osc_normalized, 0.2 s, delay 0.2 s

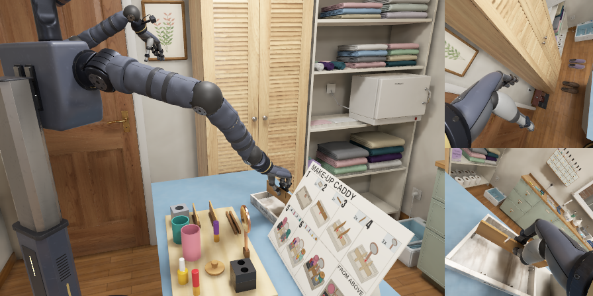R 440 -666 86, 10 -12 -99, 78 -61 15, 0, tips 15 38 123, 24 51 125, 6 52 124, -10 43 56, -22 41 51. L 590 41 577, 0 0 -100, -100 0 0, 96, tips 15 12 123, 21 -106 124, 4 -106 125, -13 -107 122, -28 -104 102. Base. Camera -603 -1008 632, 82 47 -32, 49 -87 -3

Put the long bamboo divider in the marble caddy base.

[0.002, -0.002, -0.034, -0.015, -0.002, -0.011, 1.00, 0.000, 0.000, 0.000, 0.000, 0.000, 0.000, 0.000, 0.000, 0.000, 0.000, 0.000, 0.000, 0.000, 0.000, 0.000, 0.000, 0.000, 0.000, 0.000, 0.000, 0.000, -1.00, 0.000, 0.000, 0.000, 0.000, 0.000, 0.000, 0.000, 0.000, 0.000, 0.000, 0.000, 0.000, 0.000, 0.000, 0.000, 0.000, 0.000, 0.000]
